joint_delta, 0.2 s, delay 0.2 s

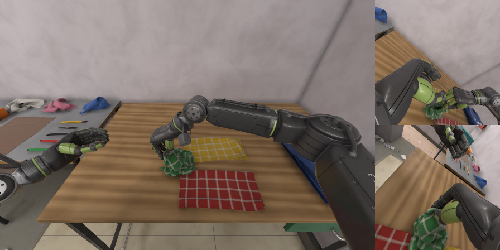R joints 93 18 -89 89 101 -53 -14, 472 88 898, 0 3 -100, 13 99 3, 0, tips 14 37 124, 21 51 126, 5 50 125, -12 48 122, -27 49 109. L joints -12 52 23 123 107 -33 47, 449 264 998, 26 -97 -2, -97 -26 -1, 34, tips 15 -22 124, 21 -71 126, 4 -71 125, -13 -72 122, -28 -74 109. Torso joints 309. Base. Head 0 36. Camera 124 2 1294, 80 0 -60, 0 -100 0

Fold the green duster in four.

R540539529528486529585500t508542476i497475488m500489494r500501500l500501500 L499497499499501499495499t500500500i500499500m500499500r500500499l500500500 T502 B500500500 E500501
